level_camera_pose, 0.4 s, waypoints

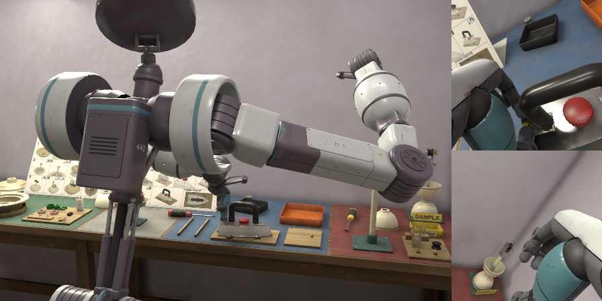R 563 193 1660, 28 93 25, 68 -37 63, 46, tips 22 25 153, 34 91 155, 9 91 154. L -7 615 1726, 1 100 -1, 0 -1 -100, 6, tips 24 -39 134, 26 -75 136, 9 -55 82. Base. Camera 677, 0 20 98, 100 0 0
R641548665528593525568463563046t500500500i500500500m500500500 L498654682501600499500499400006t500500500i500500500m500500500 B500500500

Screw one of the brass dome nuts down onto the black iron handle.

R641548665528593525568463564046i500500499 L498654681500600500525500403000t500495499i502510500m499501510
